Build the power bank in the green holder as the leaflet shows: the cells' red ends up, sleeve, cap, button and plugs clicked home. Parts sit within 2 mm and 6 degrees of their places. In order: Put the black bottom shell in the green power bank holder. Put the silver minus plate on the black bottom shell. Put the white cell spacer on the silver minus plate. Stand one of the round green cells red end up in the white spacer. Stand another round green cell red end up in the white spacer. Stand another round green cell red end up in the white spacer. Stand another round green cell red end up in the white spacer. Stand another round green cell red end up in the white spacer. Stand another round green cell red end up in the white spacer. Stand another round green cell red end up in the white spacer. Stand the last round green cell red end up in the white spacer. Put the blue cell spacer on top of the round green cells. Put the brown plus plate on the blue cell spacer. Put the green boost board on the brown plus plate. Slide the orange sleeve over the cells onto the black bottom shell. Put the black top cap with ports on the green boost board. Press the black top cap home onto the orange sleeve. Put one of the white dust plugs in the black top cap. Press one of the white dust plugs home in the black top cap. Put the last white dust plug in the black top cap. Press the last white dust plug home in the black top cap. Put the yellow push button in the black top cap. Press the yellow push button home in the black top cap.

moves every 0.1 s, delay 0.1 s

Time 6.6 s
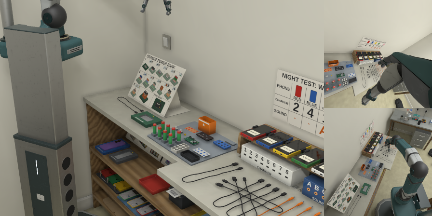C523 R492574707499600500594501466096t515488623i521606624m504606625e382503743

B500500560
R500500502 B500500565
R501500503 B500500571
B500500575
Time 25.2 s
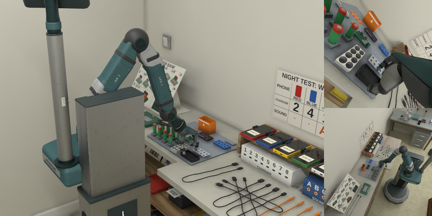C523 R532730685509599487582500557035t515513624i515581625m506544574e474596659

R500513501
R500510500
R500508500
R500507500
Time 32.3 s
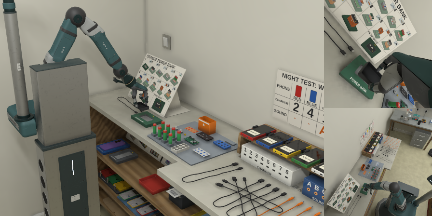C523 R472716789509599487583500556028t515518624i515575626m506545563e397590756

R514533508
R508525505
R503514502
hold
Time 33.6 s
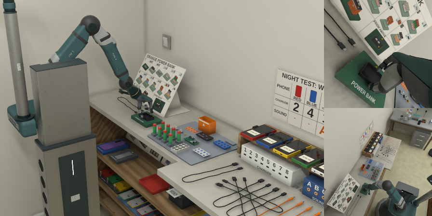C523 R478731792510599487582499557027t514518624i515575626m506545563e412601762

hold
R500501500
R499502501
hold
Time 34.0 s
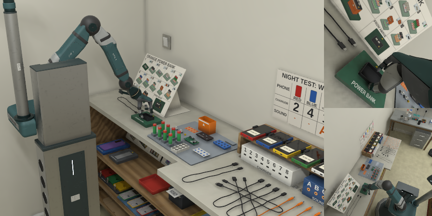C523 R478731791510599487582499557027t514518624i515575626m506545563e412602763

hold
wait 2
R499500501
hold
Rt502513498
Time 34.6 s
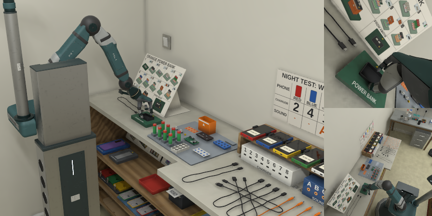C523 R478732792510599487582499557027t514518624i515575626m506545563e412602763

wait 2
Rt501507499i501493499
Rt499500500i500500501
Rt500498500i500502500
Rt500496500i500504500
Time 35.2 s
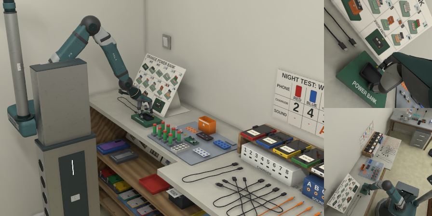C523 R478732792510599487582499557029t514517624i515577626m506545563e412602763

Rt500496500i500504499
Rm500500501
Rt501499500i500501500m500499505
Rm500500506
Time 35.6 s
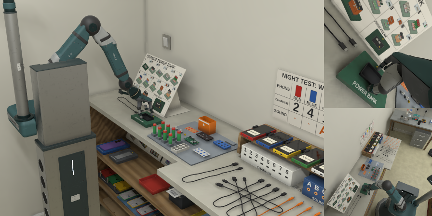C523 R478732792510599487582499557035t514513625i515581625m506545564e412602763

R500498500m500500506
R500493500m500500506
R500489500m500499505
R500488500
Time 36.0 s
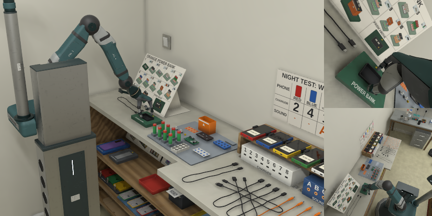C523 R478730792510599487582499557034t515513624i515581626m506544572e412601762

R500492500
R500496500
hold
hold
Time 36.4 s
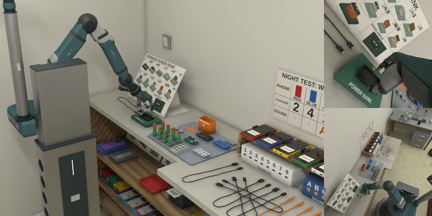C523 R478727792510599487582499557034t515513624i515581626m506543574e409599761

hold
Rt500497500i500503500
Rt500490501i500512501
Rt500481500i500519499
Rt501479498i501519498
Rt501484498i501513498
hold
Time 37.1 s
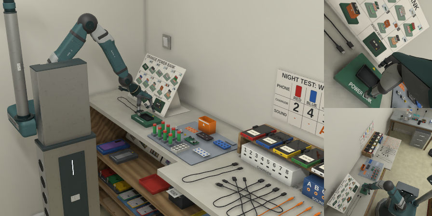C523 R478727792510599487582499557060t515496625i515599625m506543574e409599761

hold
hold
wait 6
R488492502500499500500t500516501i500487501
R475482504501498501500t500517500
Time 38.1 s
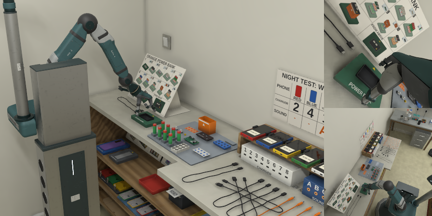C523 R478727792510599487582499557071t516487623i515604624m506543574e409599761

R464474505501497501500t500515498i500488499
R460472505501497501500t500510492i500490489
R465475505501497501500t500512484i500488482
R473481504501498501500i500490485
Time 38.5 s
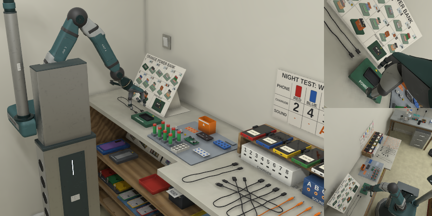C523 R464717794509599489580499560043t516507621i516587623m506543574e396590758

R485490503t499504492i500498493
R495497502t499500499i500501501
Rt500502500i500499500m500500498
Rt500501499i500499499m500500501
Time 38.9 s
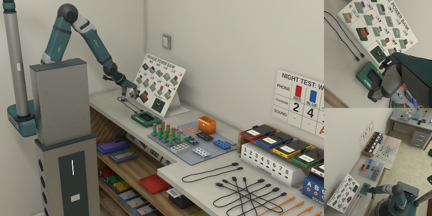C523 R457712795509599490579499561031t515515608i516578609m506543574e388587756

Rt500503499i500497498m500500498
Rm500500497
R500500500t501503499i501497499 B499500500
Rt501499499i500501500m500500502 B494500500
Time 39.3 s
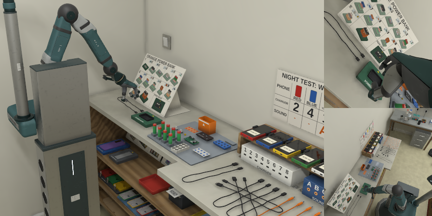C523 R457712795509599490579499561027t515517608i516576608m506544572e388587756

Rm500500504 B487500500
B479500500
B472500500
B466500500
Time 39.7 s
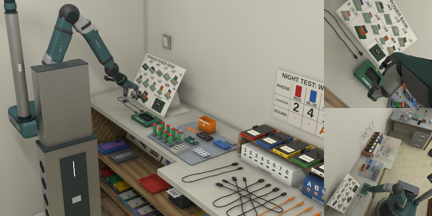C523 R460712791509599490579499561028t517517607i516577608m506543574e391587751

B460500500
B453500500
B448500499
B444500499
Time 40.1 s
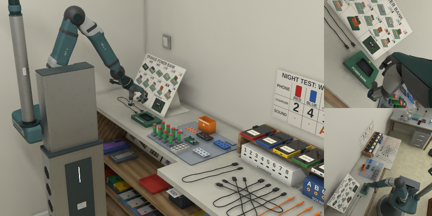C523 R469712777509599490579499561029t517517607i516577608m506543574e401587737

B440500500
B435500500
B432500500
B430500500
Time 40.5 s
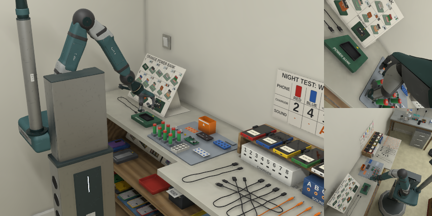C523 R484712755509599490579499561029t517517607i516577608m506543574e415587716

B428500500
B427500500
B427500499
B428500499
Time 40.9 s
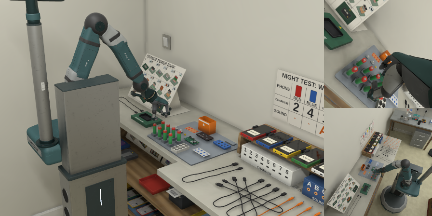C523 R501712729509599490579499561029t517517607i516577608m506543574e433587690

B429500500
B430500500
B433500500
B437500500
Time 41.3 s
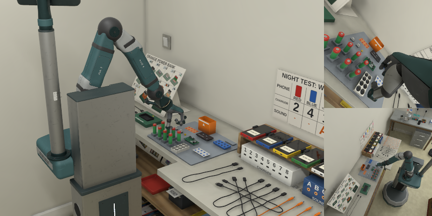C523 R519712704509599490579499561029t517517607i516577608m506543574e450587665

B441500500
B444500499
B450500499
B455500500
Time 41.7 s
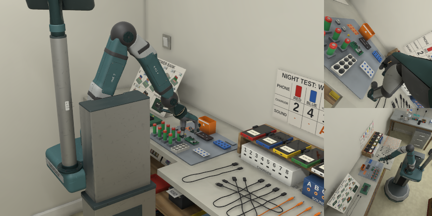C523 R534712682509599490579499561029t517517607i516577608m506543574e465587643

B462500500
B468500500
B474500500
B481500500
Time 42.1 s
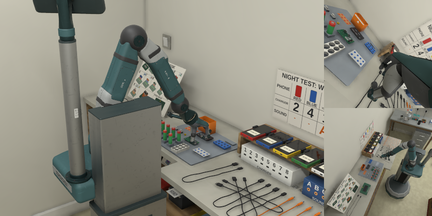C523 R543712668509599491579499561029t517517607i516577608m506543574e474587629

B488500500
hold
hold
hold
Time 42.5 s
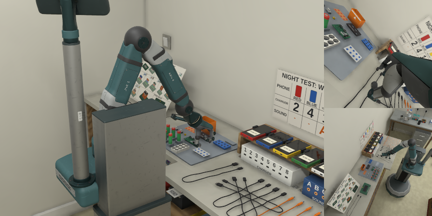C523 R547712663509599491579499561029t517517607i516577608m506543574e478587624

R500506511501499500500
R500512522501497501500
R500518533501496502500
R500520540502496502500
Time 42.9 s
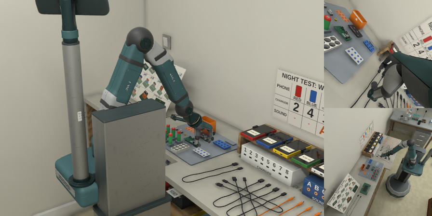C523 R546714668508599491578499563029t517517607i516577608m506544574e480588627

R500522543503496502500
R499522544503496502500
R499524541502496501500
R499525535502497501500
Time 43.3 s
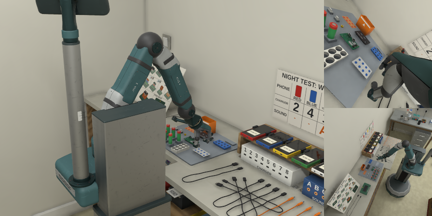C523 R547724685505600495574500567029t516517607i516577608m506544574e489596638

R498524522
R498521509
R499513502
hold
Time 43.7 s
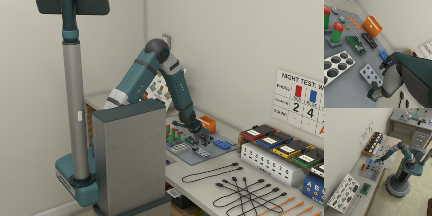C523 R546734695504600496572500569029t516517607i516577608m506544574e495603647

hold
R499500500500500500500
R500501499
R500507498
R501512498
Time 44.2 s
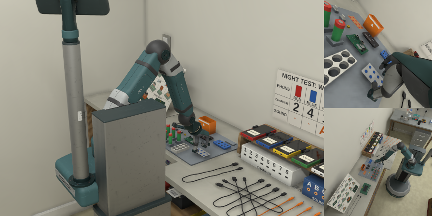C523 R546735695504600497572499569029t516517607i516577608m506544574e495604648

R501509499
hold
hold
hold
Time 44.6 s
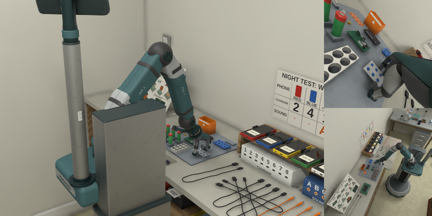C523 R547739694504600497572499569029t516517607i516577608m506544574e497607649

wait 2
Rt500505500i500495500
hold
Rt500505500i500495500
Rt500501500i500497500
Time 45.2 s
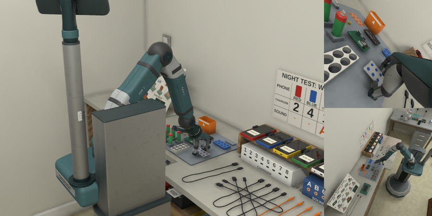C523 R547739694504600497572499569024t516520607i516573608m506544574e497606649

Rt500500499i500498499m500500499
Rt500501499i500497499m500500497
hold
Rt500503499i500497499m500500497
Rm500500497
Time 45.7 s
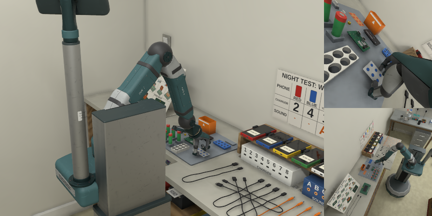C523 R547739694504600497572499569023t516520607i517572608m506544572e497606649

Rm500500497
Rm500500497
R500498500
R500494500
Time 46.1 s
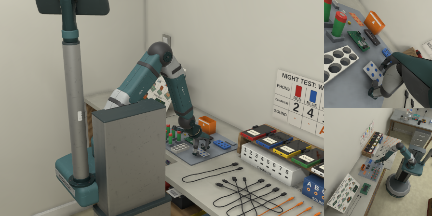C523 R547739694504600497572499569022t516521607i517572608m506544568e497606649

R500488500m500500498
R500481500
R500472500
R500464500500500501500
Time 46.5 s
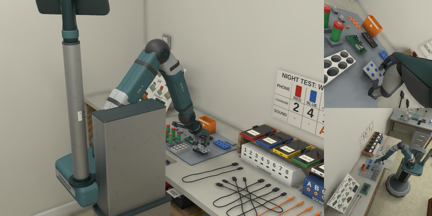C523 R547732694504600497572499569022t516521606i517572608m506544566e495603647

R500463499
R500470500
R500481500
hold
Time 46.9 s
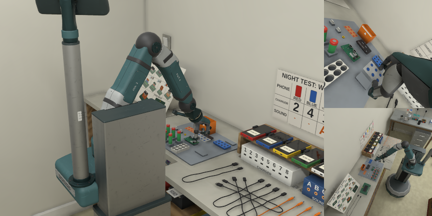C523 R546718694504600497572500569022t516521606i517572608m506544566e487595640

R500498500500500500500
hold
hold
B501500500
B507500500
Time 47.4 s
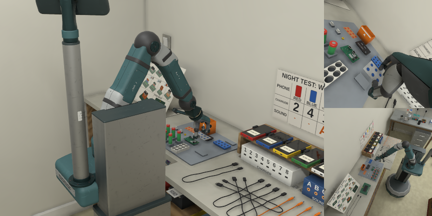C523 R546717694504600497572500569022t516521606i517572608m506544566e485594639

B516500500
B525500500
B534500500
B541500499
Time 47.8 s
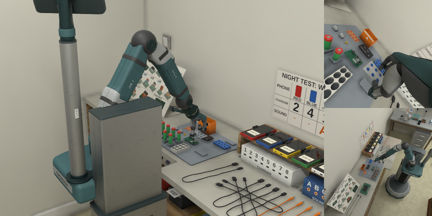C523 R542717701504600497572500569022t516521606i517572608m506544566e482594644

B548500499
B554500499
B560500500
B564500499
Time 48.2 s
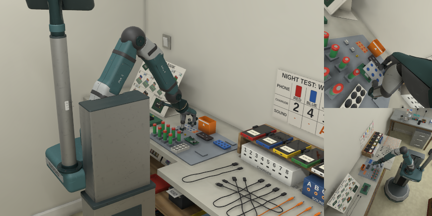C523 R530717718504600497572500569022t516521606i517572608m506544566e471594661

B567500499
B569500499
B571500499
B571500499
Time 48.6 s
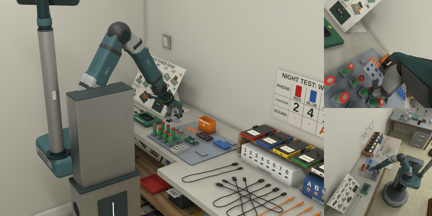C523 R514717742504600497573500569022t516521606i517572608m506544566e455594685

B570500499
B567500500
B564500500
B559500499
